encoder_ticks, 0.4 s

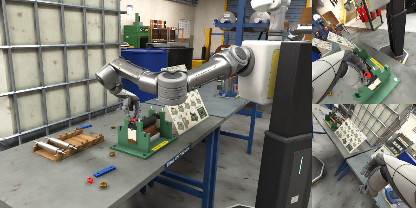R joints 81 123 -73 127 136 -58 -40, 407 -447 351, 0 0 -100, 57 82 0, 34, tips 14 26 134, 25 76 136, 7 76 136, -11 76 131. L joints -40 70 45 102 117 -100 -76, 234 634 159, -14 -3 -99, -31 95 1, 7, tips 16 -36 135, 26 -65 136, 7 -54 131, -11 -46 61. Torso joints 718. Base. Camera -851 1033 539, 87 -41 -26, -42 -91 2
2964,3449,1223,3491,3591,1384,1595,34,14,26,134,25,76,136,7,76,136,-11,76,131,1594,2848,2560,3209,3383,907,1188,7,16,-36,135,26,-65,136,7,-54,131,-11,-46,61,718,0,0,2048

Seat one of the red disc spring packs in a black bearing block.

2964,3449,1223,3491,3590,1385,1595,34,15,26,134,25,76,136,7,76,136,-11,76,131,1607,2865,2528,3200,3385,891,1132,0,17,-45,133,25,-57,134,7,-53,131,-11,-46,61,718,0,0,2048
